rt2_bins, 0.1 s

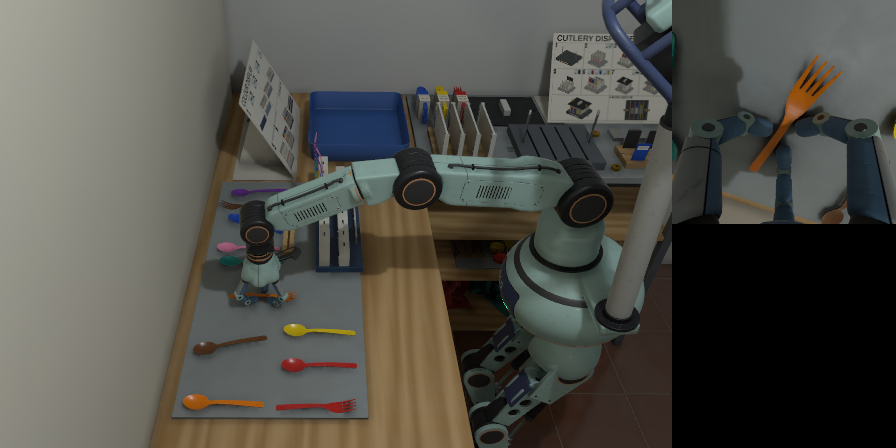R 686 61 862, 0 -6 -100, 3 100 -6, 28, tips 0 -22 133, 19 11 133, -19 11 132. Base. Camera 530 1086 1973, -1 -76 -65, -100 0 2

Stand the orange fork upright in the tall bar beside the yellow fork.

0 128 128 127 128 128 128 221 128 128 128 128 128 128 128 128 128 128 128 128
